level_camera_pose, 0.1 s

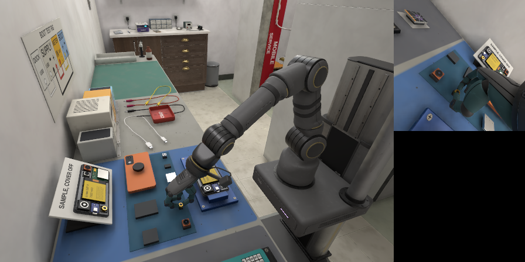R -41 493 390, 0 100 0, -95 0 -31, 3, tips 15 27 90, 16 48 91, 6 36 59. Base. Camera 503, 1 54 84, 100 -1 0
R490623348500600500405500469003t500500500i500500500m500500500 B500500500

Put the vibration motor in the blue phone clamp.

R490621348500600500405500469000t501503499i501497499m500500498
